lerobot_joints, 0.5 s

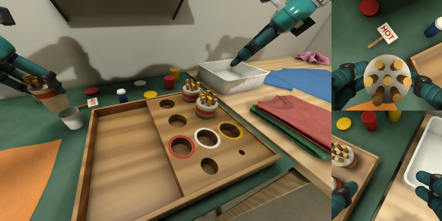R joints 53 99 -60 115 -87 39 -89, 460 -370 168, 46 26 -85, 50 -87 0, 79, tips 0 -49 146, 12 48 147, -12 48 147. L joints 64 56 -55 106 -116 74 -58, 523 159 132, 36 -19 -91, -47 -88 -1, 49, tips 0 35 145, 12 -31 146, -12 -31 146. Torso joints 485. Base. Head -20 40. Camera 188 -29 271, 72 -26 -64, -34 -94 0
{"right_j1.pos": 53.3, "right_j2.pos": 98.9, "right_j3.pos": -60.1, "right_j4.pos": 114.7, "right_j5.pos": -86.8, "right_j6.pos": 38.8, "right_j7.pos": -88.6, "right_grip.pos": 63, "right_thumb_x.pos": 0.0, "right_thumb_y.pos": -48.7, "right_thumb_z.pos": 145.7, "right_index_x.pos": 11.5, "right_index_y.pos": 47.7, "right_index_z.pos": 146.8, "right_middle_x.pos": -11.5, "right_middle_y.pos": 47.7, "right_middle_z.pos": 146.9, "left_j1.pos": 63.7, "left_j2.pos": 55.7, "left_j3.pos": -54.5, "left_j4.pos": 105.6, "left_j5.pos": -116.0, "left_j6.pos": 73.5, "left_j7.pos": -57.7, "left_grip.pos": 39, "left_thumb_x.pos": 0.0, "left_thumb_y.pos": 34.6, "left_thumb_z.pos": 145.3, "left_index_x.pos": 11.5, "left_index_y.pos": -31.1, "left_index_z.pos": 146.3, "left_middle_x.pos": -11.5, "left_middle_y.pos": -31.2, "left_middle_z.pos": 146.4, "t1.pos": 485.5, "forward.pos": 0.0, "left.pos": 0.0, "turn_left.pos": 0.0, "pan.pos": -20.0, "tilt.pos": 40.1}

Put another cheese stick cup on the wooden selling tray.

{"right_j1.pos": 53.3, "right_j2.pos": 99.0, "right_j3.pos": -60.1, "right_j4.pos": 114.6, "right_j5.pos": -86.8, "right_j6.pos": 38.8, "right_j7.pos": -88.6, "right_grip.pos": 63, "right_thumb_x.pos": 0.0, "right_thumb_y.pos": -48.1, "right_thumb_z.pos": 145.7, "right_index_x.pos": 11.5, "right_index_y.pos": 47.5, "right_index_z.pos": 146.8, "right_middle_x.pos": -11.5, "right_middle_y.pos": 47.5, "right_middle_z.pos": 146.9, "left_j1.pos": 67.4, "left_j2.pos": 46.4, "left_j3.pos": -58.0, "left_j4.pos": 109.6, "left_j5.pos": -119.9, "left_j6.pos": 78.1, "left_j7.pos": -50.9, "left_grip.pos": 27, "left_thumb_x.pos": 0.0, "left_thumb_y.pos": 27.6, "left_thumb_z.pos": 144.1, "left_index_x.pos": 11.5, "left_index_y.pos": -26.1, "left_index_z.pos": 145.6, "left_middle_x.pos": -11.5, "left_middle_y.pos": -26.3, "left_middle_z.pos": 145.6, "t1.pos": 485.5, "forward.pos": 0.1, "left.pos": 0.0, "turn_left.pos": 0.0, "pan.pos": -20.0, "tilt.pos": 40.1}
